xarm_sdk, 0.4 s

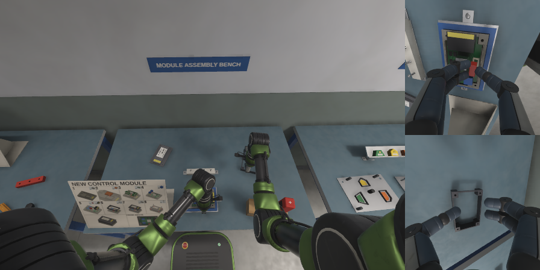R 534 -262 107, 39 -3 -92, 91 -14 39, 38, tips 0 -28 129, 12 27 131, -12 27 131. L 315 -12 75, 17 0 -99, -99 0 -17, 8, tips 0 13 145, 12 -11 146, -12 -13 146. Base. Camera 106 -3 968, 58 -1 -82, -2 -100 0
right.set_servo_cartesian([533.9, -261.5, 107.4, 157.0, -1.6, 81.7])
right.set_gripper_position(255)
right.move_thumb(0.0, -27.9, 129.5)
right.move_index(11.5, 27.0, 130.9)
right.move_middle(-11.5, 27.2, 130.9)
left.set_servo_cartesian([314.6, -12.4, 74.6, -170.2, 0.0, -89.9])
left.set_gripper_position(52)
left.move_thumb(0.0, 12.6, 145.0)
left.move_index(11.5, -11.4, 146.4)
left.move_middle(-11.5, -12.9, 145.8)
base.move(0.0, 0.0, 0.0)

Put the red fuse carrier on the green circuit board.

right.set_servo_cartesian([533.8, -261.5, 107.5, 157.0, -1.6, 81.7])
right.set_gripper_position(253)
right.move_index(11.5, 26.9, 131.0)
right.move_middle(-11.5, 27.1, 131.0)
left.set_servo_cartesian([314.4, -11.7, 69.5, -171.5, 0.1, -87.6])
left.set_gripper_position(0)
left.move_thumb(0.0, 4.2, 141.8)
left.move_index(11.5, -5.7, 144.2)
left.move_middle(-11.5, -6.6, 143.4)
base.move(0.1, 0.1, 0.0)
